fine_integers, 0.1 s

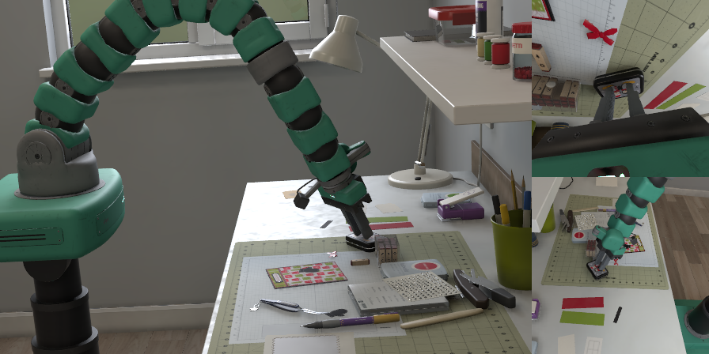R 651 -15 38, 37 23 -90, -53 84 0, 22. Camera 562 -1770 572, -6 97 -23, 100 4 -7
65085,-1530,3773,-7544,25989,1688,2202

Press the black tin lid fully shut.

64610,-1740,6009,-7709,26099,1660,6203
